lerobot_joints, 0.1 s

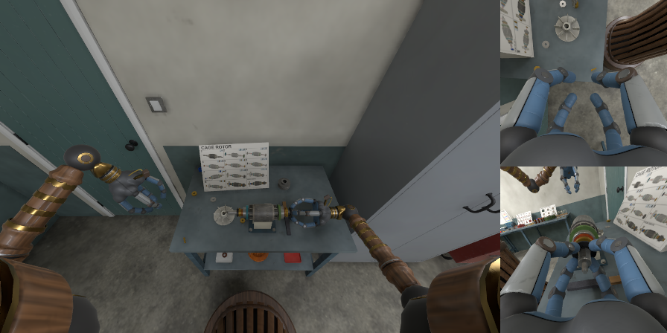R joints 84 38 -99 75 130 -86 40, 536 -225 114, 0 100 0, 53 0 -85, 27, tips 0 -24 177, 28 -1 179, 0 23 177, -28 -1 179. L joints 91 60 -82 120 90 -99 77, 494 399 285, 0 -42 -91, -67 -67 31, 48, tips 0 34 179, 34 0 179, 0 -34 179, -34 0 179. Torso joints 470. Base. Head 0 46. Camera 115 1 896, 69 0 -72, 0 -100 0
{"right_j1.pos": 84.4, "right_j2.pos": 37.9, "right_j3.pos": -99.4, "right_j4.pos": 75.0, "right_j5.pos": 130.5, "right_j6.pos": -86.4, "right_j7.pos": 40.3, "right_grip.pos": 14, "right_thumb_x.pos": 0.0, "right_thumb_y.pos": -23.7, "right_thumb_z.pos": 176.9, "right_index_x.pos": 27.9, "right_index_y.pos": -0.6, "right_index_z.pos": 179.1, "right_middle_x.pos": -0.1, "right_middle_y.pos": 23.0, "right_middle_z.pos": 177.0, "right_ring_x.pos": -28.1, "right_ring_y.pos": -0.6, "right_ring_z.pos": 179.3, "left_j1.pos": 91.0, "left_j2.pos": 60.5, "left_j3.pos": -82.0, "left_j4.pos": 120.1, "left_j5.pos": 90.2, "left_j6.pos": -99.4, "left_j7.pos": 76.7, "left_grip.pos": 25, "left_thumb_x.pos": 0.0, "left_thumb_y.pos": 34.1, "left_thumb_z.pos": 179.1, "left_index_x.pos": 33.9, "left_index_y.pos": 0.1, "left_index_z.pos": 179.1, "left_middle_x.pos": 0.4, "left_middle_y.pos": -33.7, "left_middle_z.pos": 178.9, "left_ring_x.pos": -33.7, "left_ring_y.pos": -0.3, "left_ring_z.pos": 178.9, "t1.pos": 470.4, "forward.pos": 0.0, "left.pos": 0.0, "turn_left.pos": 0.0, "pan.pos": -0.1, "tilt.pos": 46.1}

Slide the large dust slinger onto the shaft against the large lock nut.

{"right_j1.pos": 84.4, "right_j2.pos": 37.7, "right_j3.pos": -99.4, "right_j4.pos": 75.2, "right_j5.pos": 130.3, "right_j6.pos": -86.2, "right_j7.pos": 40.4, "right_grip.pos": 6, "right_thumb_x.pos": 0.0, "right_thumb_y.pos": -22.9, "right_thumb_z.pos": 176.0, "right_index_x.pos": 18.5, "right_index_y.pos": 0.0, "right_index_z.pos": 175.1, "right_middle_x.pos": -0.1, "right_middle_y.pos": 20.0, "right_middle_z.pos": 175.7, "right_ring_x.pos": -20.2, "right_ring_y.pos": 0.3, "right_ring_z.pos": 176.0, "left_j1.pos": 91.0, "left_j2.pos": 60.5, "left_j3.pos": -82.0, "left_j4.pos": 120.1, "left_j5.pos": 90.2, "left_j6.pos": -99.4, "left_j7.pos": 76.7, "left_grip.pos": 25, "left_thumb_x.pos": 0.0, "left_thumb_y.pos": 34.0, "left_thumb_z.pos": 179.2, "left_index_x.pos": 33.7, "left_index_y.pos": 0.4, "left_index_z.pos": 179.3, "left_middle_x.pos": 0.4, "left_middle_y.pos": -34.0, "left_middle_z.pos": 179.0, "left_ring_x.pos": -34.1, "left_ring_y.pos": -0.4, "left_ring_z.pos": 179.0, "t1.pos": 470.3, "forward.pos": 0.0, "left.pos": 0.0, "turn_left.pos": 0.0, "pan.pos": -0.2, "tilt.pos": 46.2}
